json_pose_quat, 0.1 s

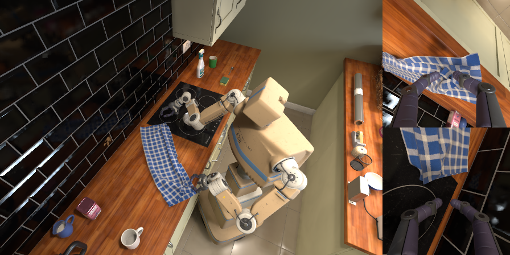R 419 -591 980, 73 -13 -67, 66 -12 74, 15, tips 0 -16 146, 0 16 147. L 398 0 955, 41 -44 -80, 14 89 -43, 24, tips 0 21 146, 0 -20 147. Camera 625 515 2165, -24 -60 -77, -94 34 3
{"right": {"position": [0.419, -0.591, 0.980], "rotation": [0.310, 0.702, 0.585, 0.262], "gripper": 0.015, "thumb": [0.000, -0.016, 0.146], "index": [0.000, 0.016, 0.147]}, "left": {"position": [0.398, 0.000, 0.955], "rotation": [0.219, 0.019, 0.948, -0.229], "gripper": 0.024, "thumb": [0.000, 0.021, 0.146], "index": [0.000, -0.020, 0.147]}}

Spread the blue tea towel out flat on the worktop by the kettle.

{"right": {"index": [0.000, 0.015, 0.147]}, "left": {"position": [0.404, 0.002, 0.954], "rotation": [0.239, 0.099, 0.942, -0.214]}}
